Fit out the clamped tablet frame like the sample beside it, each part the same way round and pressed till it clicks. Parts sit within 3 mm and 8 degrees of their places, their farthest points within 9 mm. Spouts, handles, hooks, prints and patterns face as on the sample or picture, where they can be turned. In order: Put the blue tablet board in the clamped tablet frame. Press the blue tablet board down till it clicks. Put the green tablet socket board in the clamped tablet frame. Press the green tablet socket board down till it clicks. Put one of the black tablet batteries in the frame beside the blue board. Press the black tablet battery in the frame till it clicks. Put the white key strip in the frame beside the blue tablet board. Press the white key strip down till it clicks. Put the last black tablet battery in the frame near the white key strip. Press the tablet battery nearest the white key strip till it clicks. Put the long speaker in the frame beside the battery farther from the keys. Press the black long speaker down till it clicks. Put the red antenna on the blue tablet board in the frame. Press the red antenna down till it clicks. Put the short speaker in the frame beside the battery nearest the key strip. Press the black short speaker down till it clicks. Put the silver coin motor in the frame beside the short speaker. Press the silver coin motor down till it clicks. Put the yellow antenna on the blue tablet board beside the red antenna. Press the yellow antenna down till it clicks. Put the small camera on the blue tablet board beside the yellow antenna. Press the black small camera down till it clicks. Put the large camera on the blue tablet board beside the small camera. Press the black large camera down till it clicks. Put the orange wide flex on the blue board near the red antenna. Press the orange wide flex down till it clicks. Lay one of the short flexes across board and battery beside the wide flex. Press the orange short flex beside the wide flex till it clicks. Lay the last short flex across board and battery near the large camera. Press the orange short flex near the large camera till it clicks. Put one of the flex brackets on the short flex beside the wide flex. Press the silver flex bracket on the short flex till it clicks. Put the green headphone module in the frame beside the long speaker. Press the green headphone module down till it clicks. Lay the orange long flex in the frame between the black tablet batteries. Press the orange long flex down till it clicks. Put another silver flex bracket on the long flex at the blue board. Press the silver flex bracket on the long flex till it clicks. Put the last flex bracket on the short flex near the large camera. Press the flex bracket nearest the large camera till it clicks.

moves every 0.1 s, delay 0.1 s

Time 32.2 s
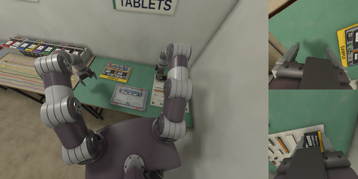C559 R550672393499600499523501597055e543570341 L404663370500600500575500566094e422565315

R469492482
R461495478
R454497473
R449498470500501501500
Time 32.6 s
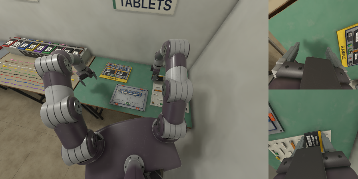C559 R538669386500600499523501597055e536564337 L404663370500600500575500566094e422565315

R446499469
R446499469
R445499468
R445499468
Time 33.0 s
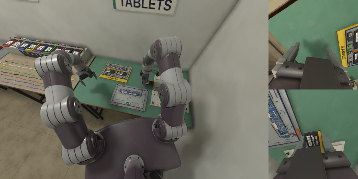C559 R516669374500600500524500597055e524558330 L404663370500600500575500566094e422566315

R446499468
R446499469
R446499469
R447499469
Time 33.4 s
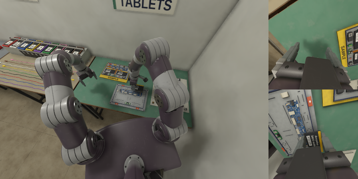C559 R493668361500600500524500597055e511556323 L404663370500600500575500566094e422566315

R451500471
R457501475
R465502480
R474504484
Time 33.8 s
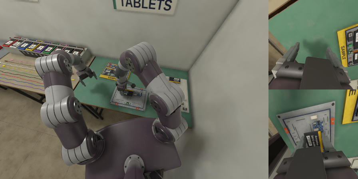C559 R472669349500600499524500597055e499557317 L404663370500600500575500566094e423566315

R482506489
R489508493
R495507497
R500505499500500500500
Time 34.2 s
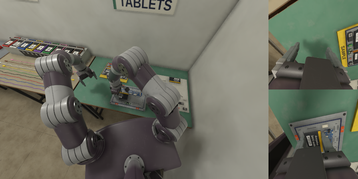C559 R464671344500600499524501597055e494560315 L404663370500600500575500566094e423566315

hold
R501500499
hold
hold
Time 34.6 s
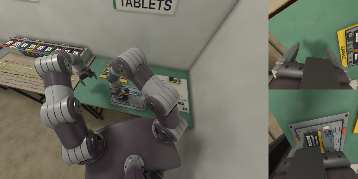C559 R463673344500600499524501597055e493561315 L404663370500600500575500566094e423566315

hold
hold
R502499499
hold
R502499500
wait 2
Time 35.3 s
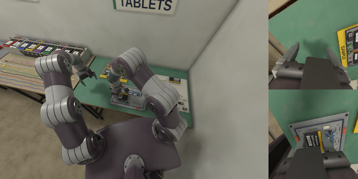C559 R464673344500600499524501597055e493561315 L404663370500600500575500566094e423566315

hold
R500503499
R500506499
R500506499
R500504499500500500510
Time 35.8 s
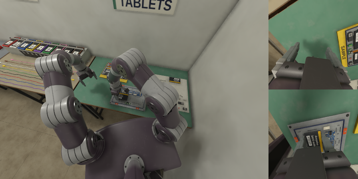C559 R464675344500600499524501597055e492562316 L404663370500600500575500566094e423566315

R501502499500500500505
hold
hold
R501499500
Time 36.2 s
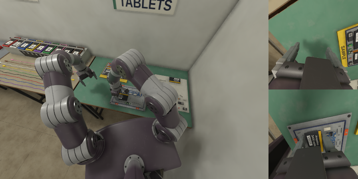C559 R463676345500600499524501597060e492563316 L404663370500600500575500566094e423566315

R501497500
R502495499
R507495498
R513497496
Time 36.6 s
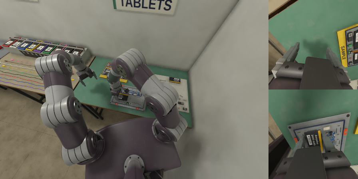C559 R464675344500600499524501597060e492562316 L404663370500600500575500566094e423566315

R515498496
R515498496
hold
R504499498
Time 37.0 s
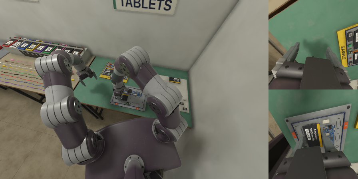C559 R469674343500600499524501597060e495560316 L404663370500600500575500566094e423566315

hold
R501499499500500500460
R501500499500500500460
R501500499500500500460
R501499500500500500470
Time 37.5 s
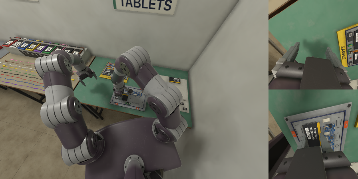C559 R470674343500600499524501597030e495559315 L404663370500600500575500566094e423566315

hold
hold
hold
hold
R501502499
